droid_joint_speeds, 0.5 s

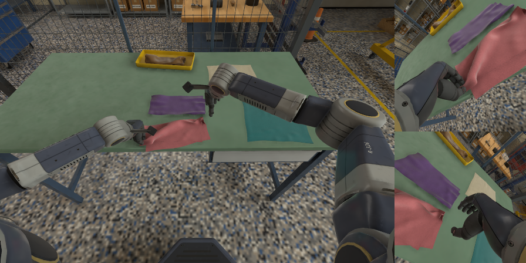R joints 19 79 -88 72 51 -66 55, 624 -51 947, -4 -1 -100, 100 8 -4, 52, tips 15 14 124, 21 80 126, 4 81 125, -13 81 122, -27 83 109. L joints 60 67 -103 101 34 -59 58, 518 226 868, 0 0 -100, -100 -4 0, 1, tips 16 -38 124, 21 -55 125, 4 -52 126, -13 -52 121, -28 -52 110. Torso joints 601. Base. Head 0 52. Camera 109 1 1455, 61 0 -79, 0 -100 0

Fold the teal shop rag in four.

[0.00, 0.00, 0.00, 0.00, 0.00, 0.00, 0.00, 0.46, 0.000, 0.000, 0.000, 0.000, 0.000, 0.000, 0.000, 0.000, 0.000, 0.000, 0.000, 0.000, 0.000, 0.000, 0.000, 0.04, -0.01, -0.02, 0.04, -0.02, -0.01, 0.01, 0.73, 0.000, 0.017, 0.002, 0.000, -0.014, -0.001, 0.000, -0.015, 0.000, 0.002, -0.014, -0.001, 0.001, -0.019, 0.000, 0.000, 0.000, 0.000, 0.000, 0.00, 0.00]
